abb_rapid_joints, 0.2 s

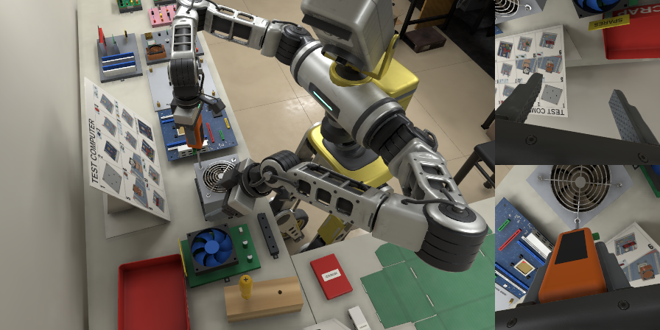R joints 106 46 -93 112 -76 94 -73, 394 -170 249, 0 0 -100, 65 76 0, 42. L joints 128 46 -118 123 89 -43 37, 447 74 288, 47 -45 -76, 69 72 0, 80. Torso joints 421. Base. Camera 603 490 996, -30 -53 -80, -87 50 -1
T_ROB_R: MoveAbsJ [106.1,46.4,-93.1,112.2,-76.5,93.9,-73.1], vmax, fine, tool0;
T_ROB_R: g_MoveTo 41.8;
T_ROB_L: MoveAbsJ [127.8,45.7,-117.7,123.0,88.7,-42.5,37.0], vmax, fine, tool0;
T_ROB_L: g_MoveTo 80.0;
Set_torso [420.6];
Set_base [0.0,0.0,0.0];

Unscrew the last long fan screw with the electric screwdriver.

T_ROB_R: MoveAbsJ [105.2,46.8,-93.6,112.7,-77.5,92.6,-73.3], vmax, fine, tool0;
T_ROB_R: g_MoveTo 32.1;
T_ROB_L: MoveAbsJ [127.7,45.5,-117.6,122.7,89.0,-42.6,36.7], vmax, fine, tool0;
Set_base [0.0,0.1,0.0];
